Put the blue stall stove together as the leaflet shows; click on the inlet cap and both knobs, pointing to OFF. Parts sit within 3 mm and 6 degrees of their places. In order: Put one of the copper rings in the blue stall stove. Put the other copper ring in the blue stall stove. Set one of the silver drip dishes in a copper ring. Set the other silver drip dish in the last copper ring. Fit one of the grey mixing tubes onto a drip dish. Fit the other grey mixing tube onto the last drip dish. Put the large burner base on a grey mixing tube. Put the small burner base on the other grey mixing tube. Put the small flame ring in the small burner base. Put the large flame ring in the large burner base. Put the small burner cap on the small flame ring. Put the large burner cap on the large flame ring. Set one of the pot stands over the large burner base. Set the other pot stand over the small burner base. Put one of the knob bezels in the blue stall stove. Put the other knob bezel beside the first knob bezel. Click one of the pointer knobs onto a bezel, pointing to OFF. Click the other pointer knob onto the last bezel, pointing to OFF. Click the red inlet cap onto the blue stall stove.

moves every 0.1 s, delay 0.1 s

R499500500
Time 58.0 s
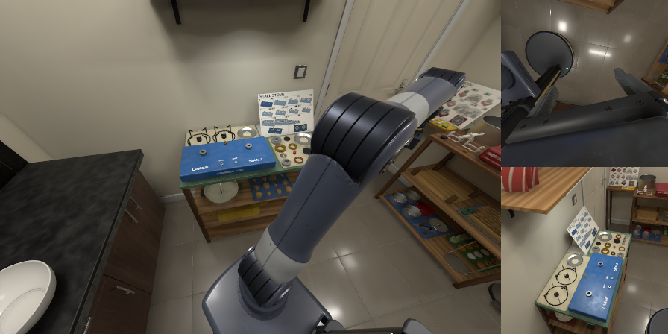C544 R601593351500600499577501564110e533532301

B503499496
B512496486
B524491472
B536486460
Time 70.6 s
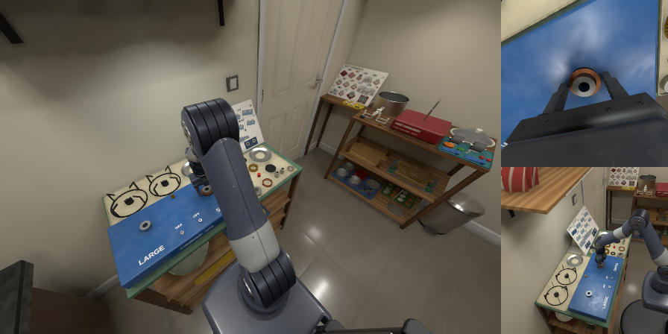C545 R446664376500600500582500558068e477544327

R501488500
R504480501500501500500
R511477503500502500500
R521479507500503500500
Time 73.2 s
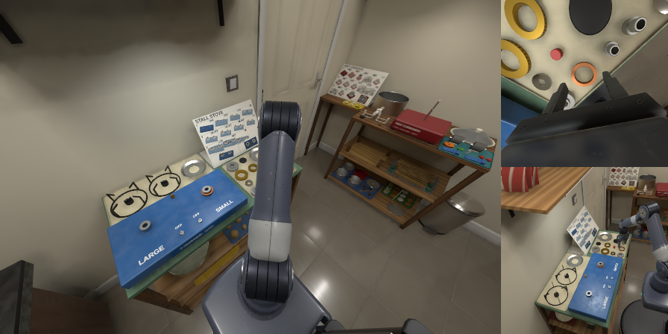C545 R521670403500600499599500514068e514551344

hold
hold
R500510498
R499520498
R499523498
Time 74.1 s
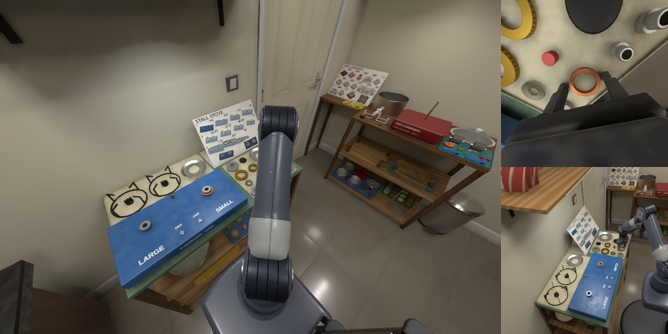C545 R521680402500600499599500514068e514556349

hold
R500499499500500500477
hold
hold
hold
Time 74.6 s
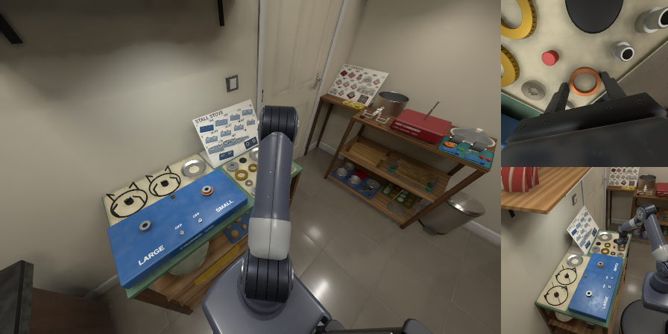C545 R520680402500600499599500514058e514556349

R500498499
R499489499
R496479497501499500500
R485473491501497500500
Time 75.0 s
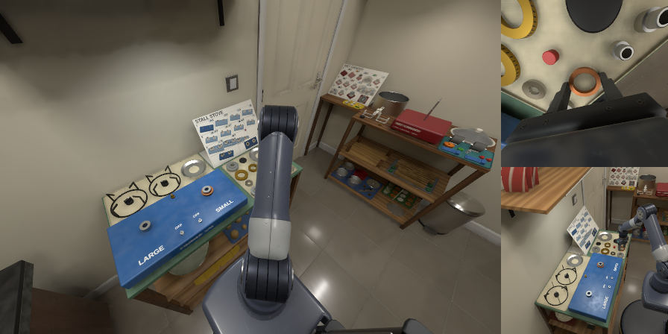C545 R520677402500600499599500514057e514553346

R473471485500494500500
R461470478499491500500
R453472473499490500500
R449474471500489500500
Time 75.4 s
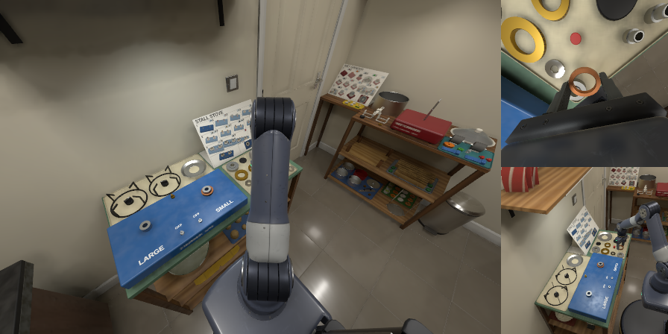C545 R507665395500600499597500524057e505543335

R448478471500488500500
R446483470500488500500
R445488469499488501500
R445491469499488501500
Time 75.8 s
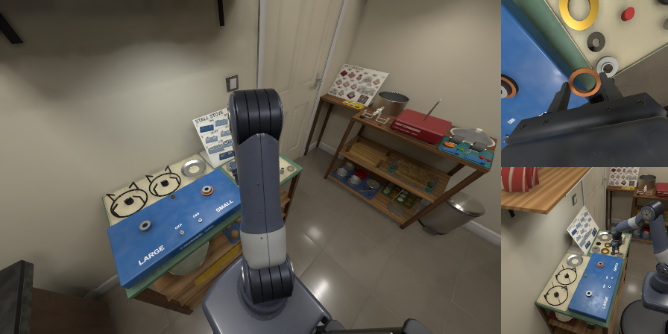C545 R484656382501600500591499541057e496537323

R445492469499487501500
R444492469500487500500
R445494469500488500500
R445497469499488501500
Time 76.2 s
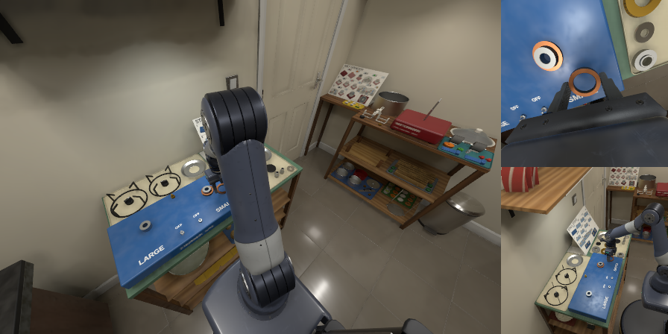C544 R460653369502600500582499558057e487535315

R444498469499487501500
R444499469500487501500
R444500470500488501500
R444500470499488501500
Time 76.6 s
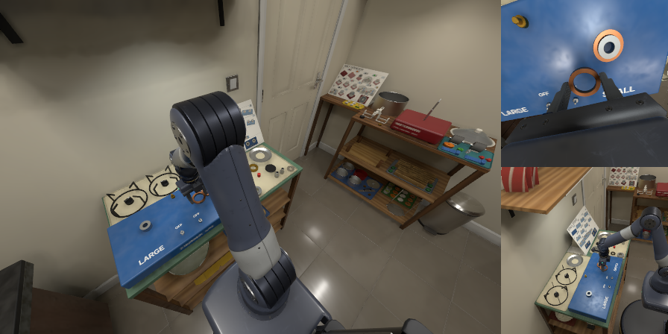C544 R435652355501600500569499572057e477536310

R445500470499487501500
R444500469500487500500
R445501470500488500500
R449504472499489501500
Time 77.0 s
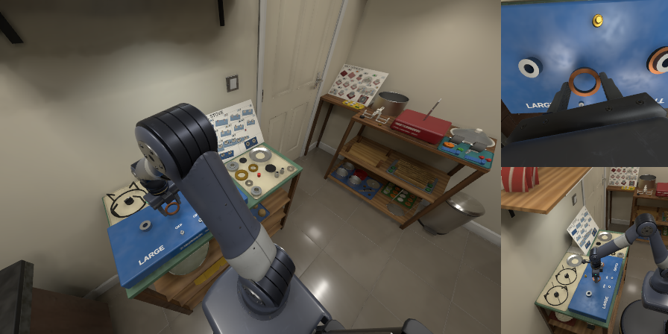C544 R411653342502600500554499584057e464541307

R455508475499490501500
R466509481500492501500
R478508488500495501500
R490504495
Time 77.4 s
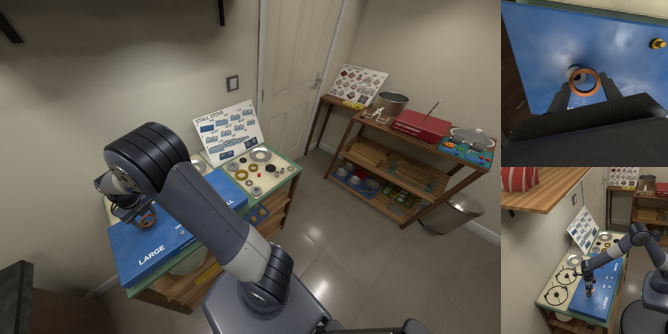C544 R394656333502600500542500591057e454547305

hold
R501499500
hold
hold
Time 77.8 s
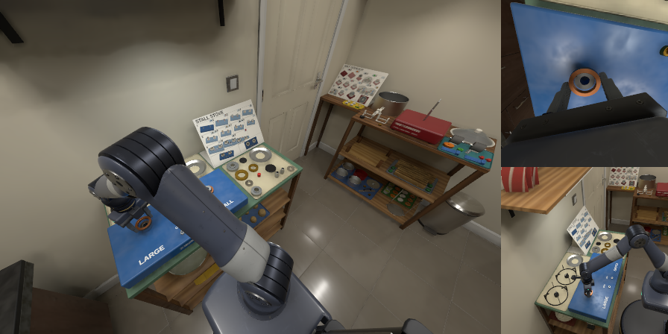C544 R392657332501600499542500591057e454547305

hold
R502499501
R503499501
hold
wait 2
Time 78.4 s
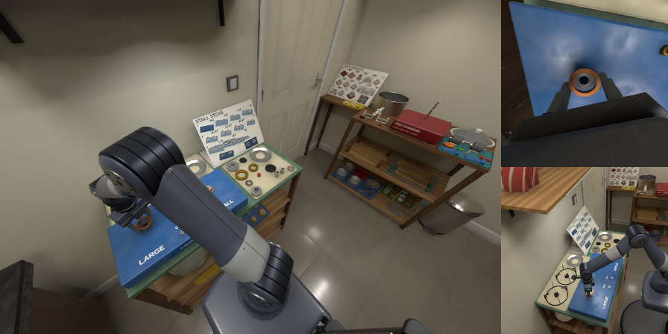C544 R392657332501600499542500591057e454547305

hold
R501501499
R501504498
R501505499
R501504500
R502504500
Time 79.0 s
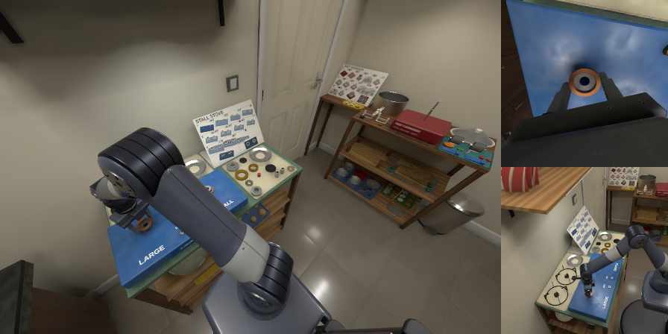C544 R392659332501600499541500591057e453548305

R502504500
R501505500
R501505500
R501504500
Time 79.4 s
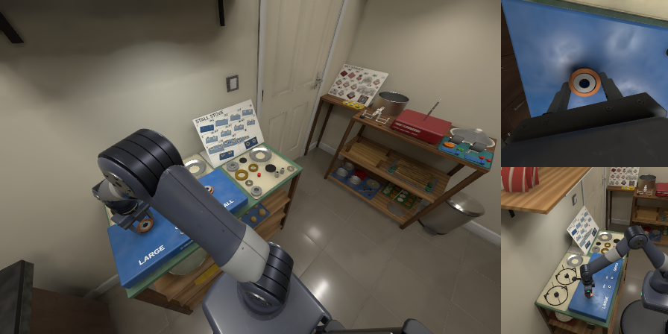C544 R392662332501600499542500591057e452549305

R502504500
R502504500
R501502500
R501500500
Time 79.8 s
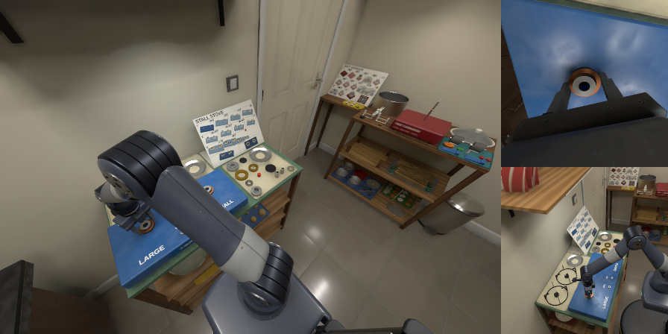C544 R392664332501600499542500591057e451550306

hold
hold
R501500500500500500511
hold
hold
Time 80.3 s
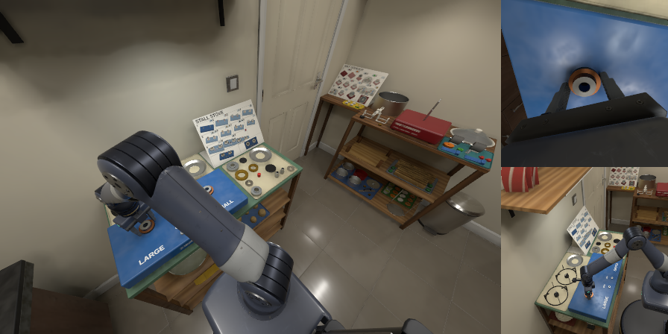C544 R392664332501600500541500591068e451550306

hold
R502494500
R502485500
R503477505501499500500
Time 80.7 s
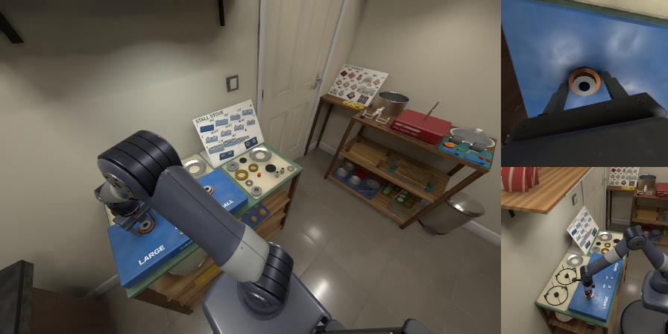C544 R392661332501600500542500591068e452549305

R504475512501498500500
R507479525502496499500
R511487539504494498500
R514492551506493498500
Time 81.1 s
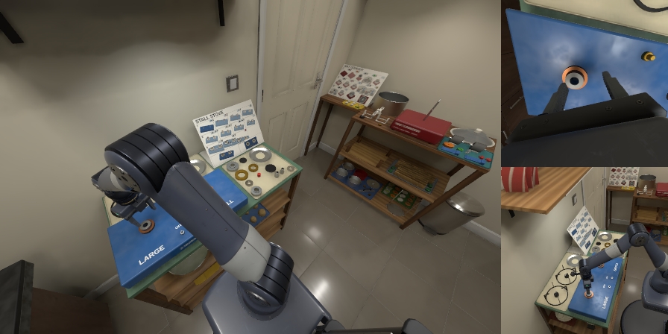C544 R395653342503600503536496593068e456546308

R516495557507492498500
R517496560507491498500
R517496561507491498500
R516498560507492498500
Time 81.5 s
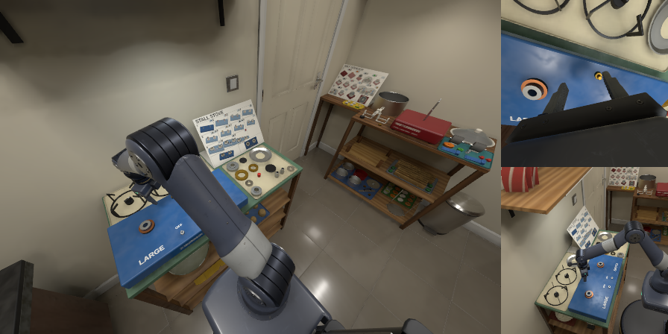C544 R401651367504599513524486596068e458549317

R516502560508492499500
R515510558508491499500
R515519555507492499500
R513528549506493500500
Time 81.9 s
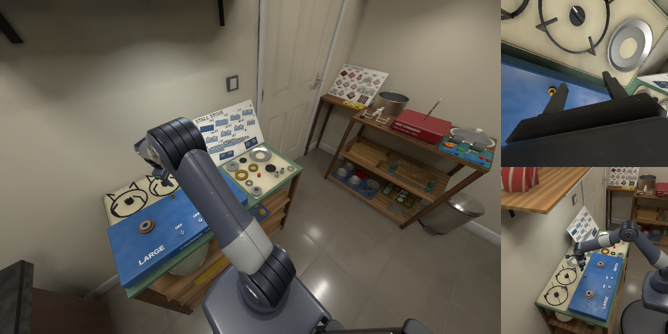C545 R408656393504597523511476597068e459556328

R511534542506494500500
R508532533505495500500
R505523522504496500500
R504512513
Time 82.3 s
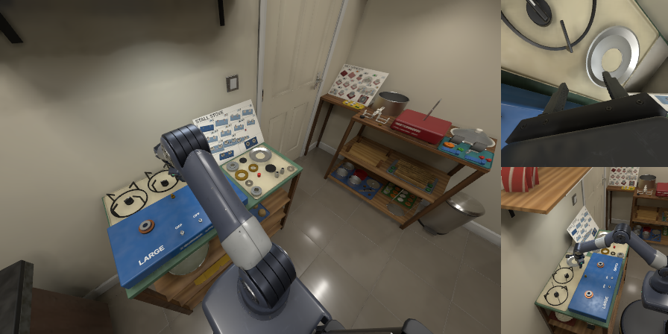C545 R412669408503595530503470595068e457565337

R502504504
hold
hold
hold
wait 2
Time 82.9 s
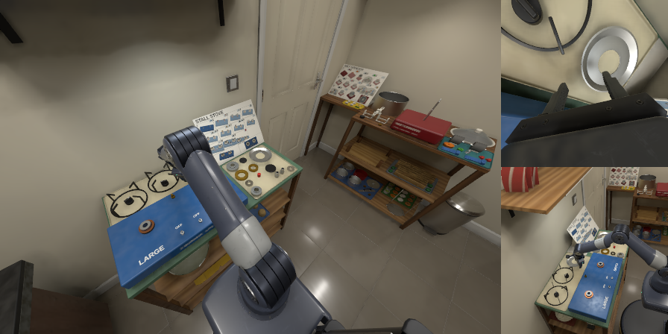C545 R412670409502595531503469595068e457566338

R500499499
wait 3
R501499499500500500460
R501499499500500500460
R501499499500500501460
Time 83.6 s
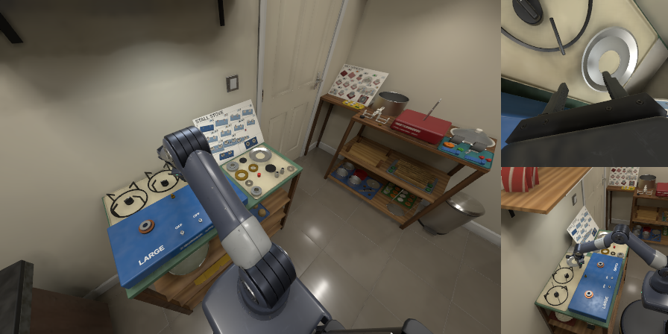C545 R412670409502595531503469595063e457566338

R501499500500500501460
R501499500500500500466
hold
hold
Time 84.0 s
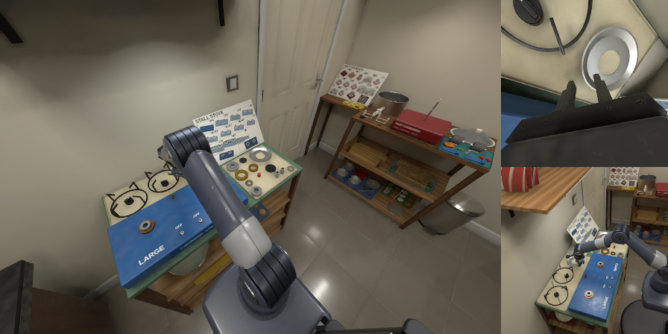C545 R412670409502595530503469595027e457566338

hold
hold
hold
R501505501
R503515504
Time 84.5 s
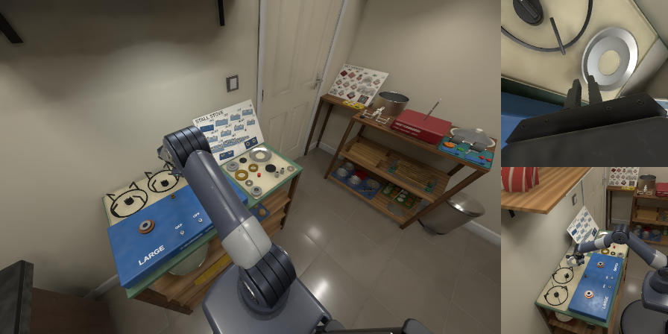C545 R412670409502595530503469595015e457567338

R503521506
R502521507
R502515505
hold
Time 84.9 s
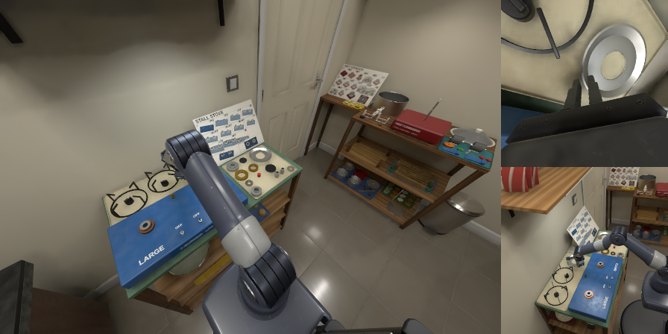C545 R412679411502595530503470595015e456573341

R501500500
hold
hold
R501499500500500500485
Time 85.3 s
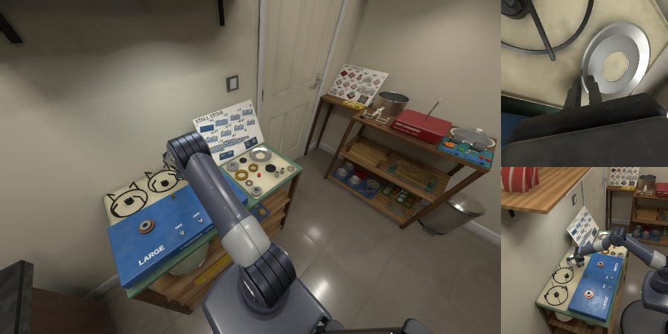C545 R413680412502595530503470595015e456573342

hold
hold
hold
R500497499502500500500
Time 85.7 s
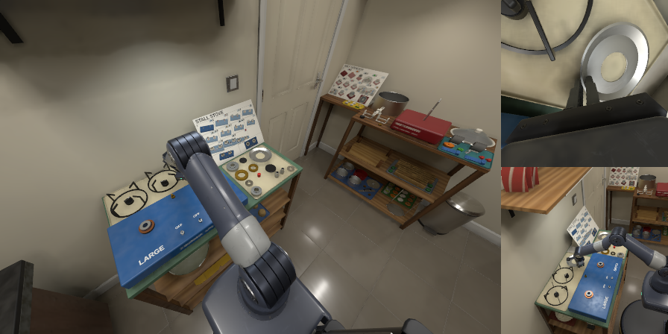C545 R413679412502595531503469595009e456573342

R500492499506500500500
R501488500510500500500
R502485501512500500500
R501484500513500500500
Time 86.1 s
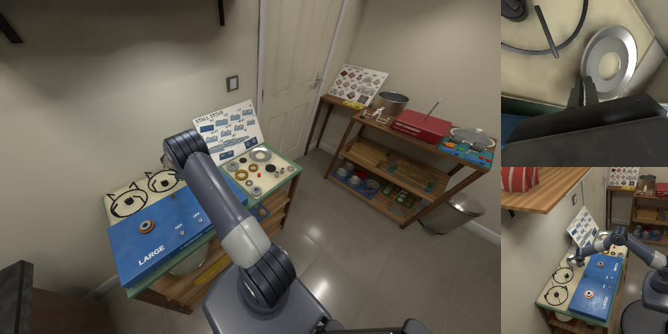C545 R413675412502589545503455589006e456568338

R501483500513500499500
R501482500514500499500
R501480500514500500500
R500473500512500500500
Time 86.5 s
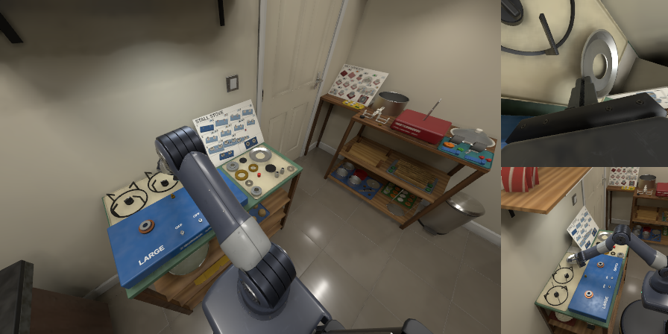C545 R413667412503579562502438579005e455563332

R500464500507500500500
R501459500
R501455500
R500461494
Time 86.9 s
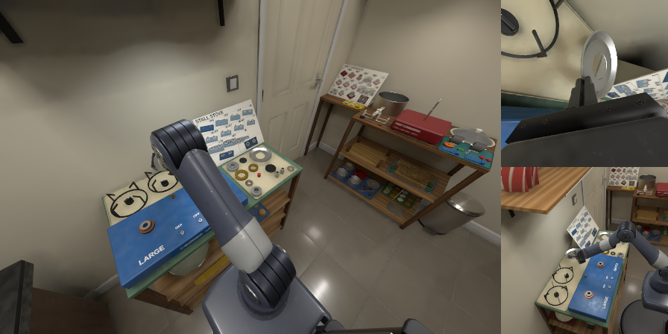C545 R412651412502575566502434575005e459554327

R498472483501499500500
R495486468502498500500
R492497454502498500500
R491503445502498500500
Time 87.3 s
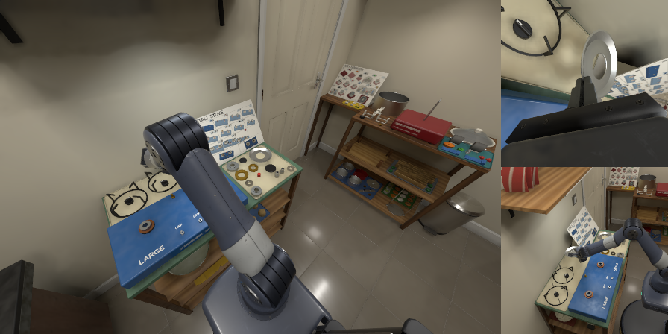C545 R410643400501573568500432573005e461547318

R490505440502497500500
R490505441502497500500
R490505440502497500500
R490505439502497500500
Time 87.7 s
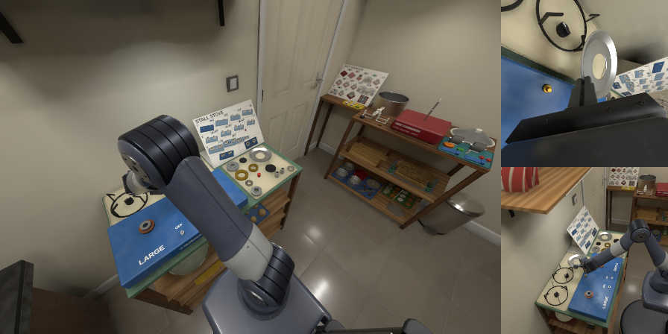C544 R405646374498571570497429571005e460543305

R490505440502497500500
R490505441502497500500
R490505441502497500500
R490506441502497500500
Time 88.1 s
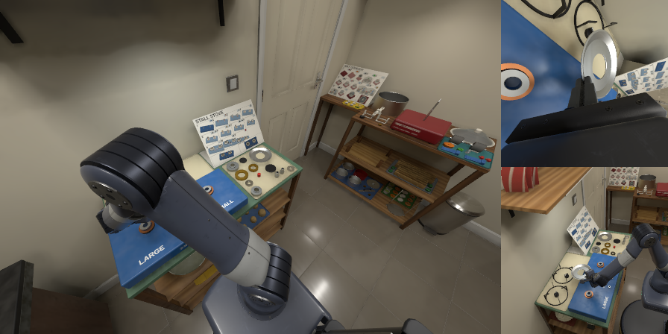C544 R400648347495568573494427568005e456542293

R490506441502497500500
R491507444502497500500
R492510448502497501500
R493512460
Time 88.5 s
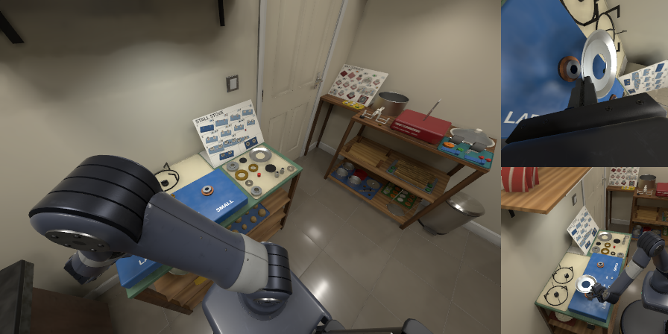C544 R396651323491565575491424565005e452544280

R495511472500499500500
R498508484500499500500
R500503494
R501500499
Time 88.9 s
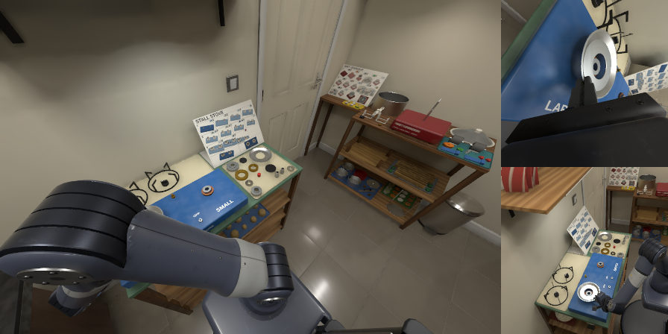C544 R395655315490565575490424564005e449547276

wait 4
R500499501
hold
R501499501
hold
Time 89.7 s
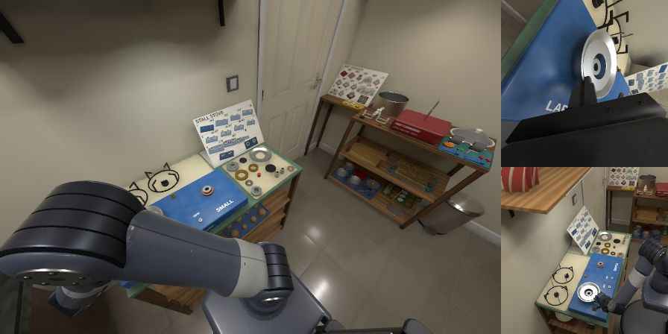C544 R394655315490565575490424565005e449547276

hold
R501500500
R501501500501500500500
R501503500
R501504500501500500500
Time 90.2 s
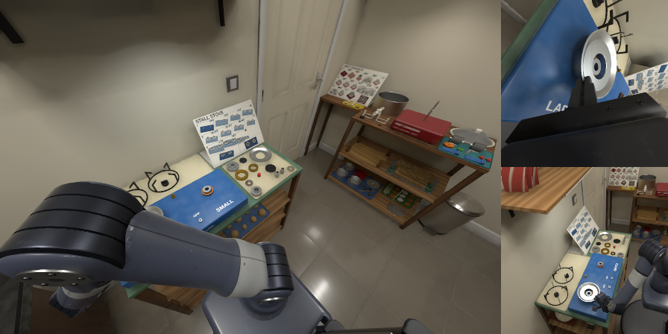C544 R394656315490565576490424564005e449548275

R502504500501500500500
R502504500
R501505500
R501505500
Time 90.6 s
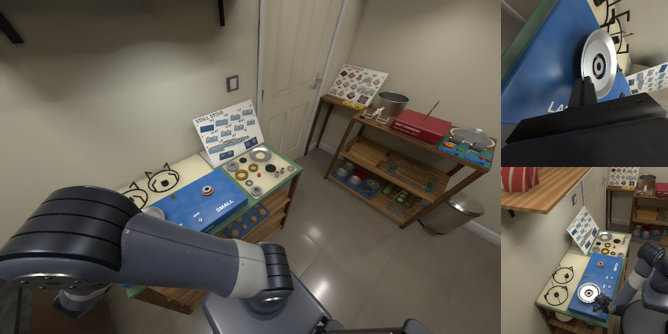C544 R395658315490564576490423563005e447549275

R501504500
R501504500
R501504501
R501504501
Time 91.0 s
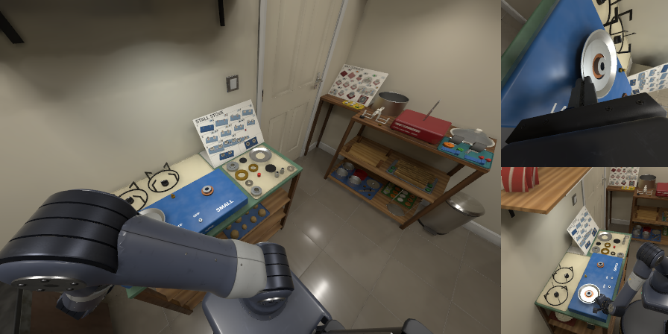C544 R395660315490564576490423563005e446550275

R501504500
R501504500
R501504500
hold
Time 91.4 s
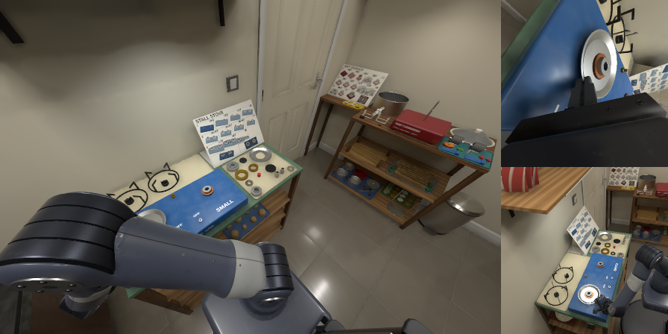C544 R395662315490564576490423563005e444551275

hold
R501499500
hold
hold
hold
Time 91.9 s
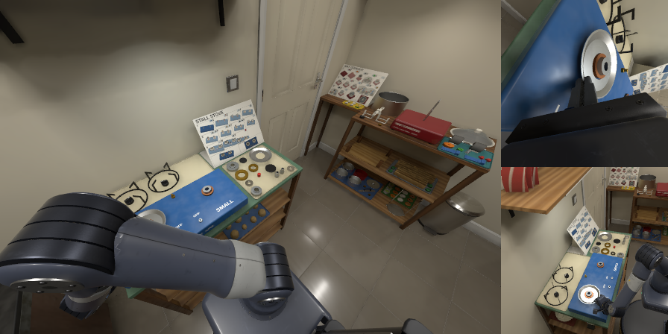C544 R395662315490564576490423563005e444551275

R501500501500500500510
R501500501500500500504
R501498499
R502496493
R503491490
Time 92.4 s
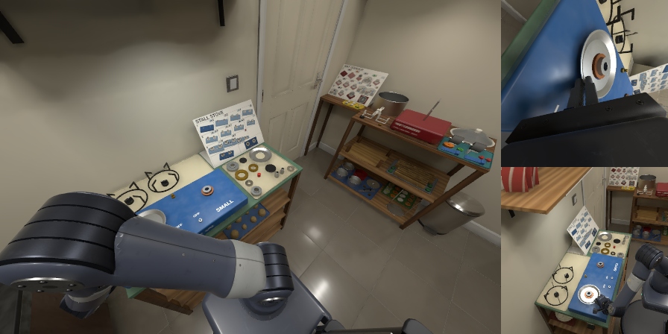C544 R395661314490564576490423563007e445551274

R503485494
R506482501500501500500
R512482511499503500500
R519485523497505500500
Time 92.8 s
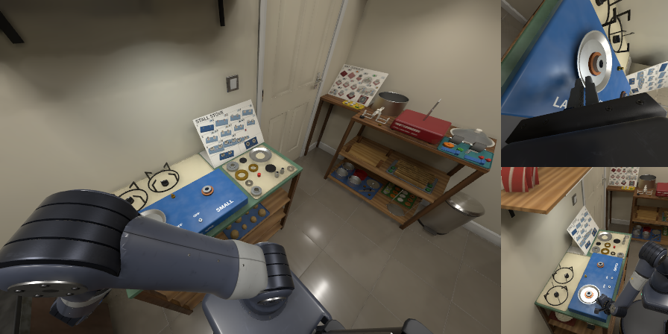C544 R397655313491564576491423564007e451546275

R527491535496508500500
R534496544495510499500
R537498548494510500500
R539498551494511500500
